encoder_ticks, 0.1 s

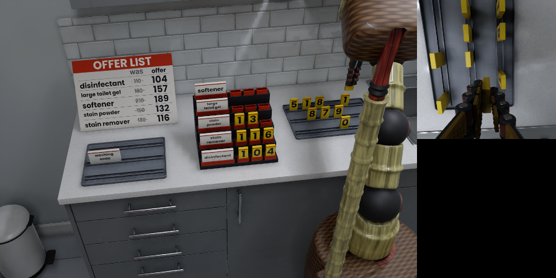R joints 34 25 16 64 0 74 -104, 604 -392 169, 1 -1 -100, 94 -35 2, 11. Torso joints 150. Base. Camera -540 814 1142, 70 -33 -63, -45 -89 -3
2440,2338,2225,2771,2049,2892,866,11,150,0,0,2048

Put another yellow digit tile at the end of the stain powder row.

2403,2273,2244,2836,2052,2880,902,0,150,0,0,2048
